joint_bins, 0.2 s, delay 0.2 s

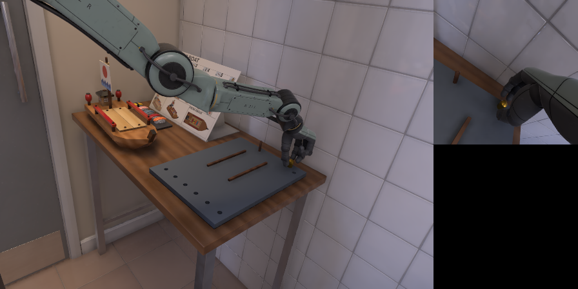R joints 1 43 37 18 -43 -28, 839 49 888, 5 2 -100, 95 31 5, 32, tips 19 30 149, 30 82 150, 9 82 150, -13 48 79. Torso joints 760. Base. Camera 230 -644 1372, 38 80 -46, 92 -37 10

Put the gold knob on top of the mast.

128 130 123 130 131 126 72 128 128 128 128 128 128 128 128 128 128 128 128 128 128 128 128
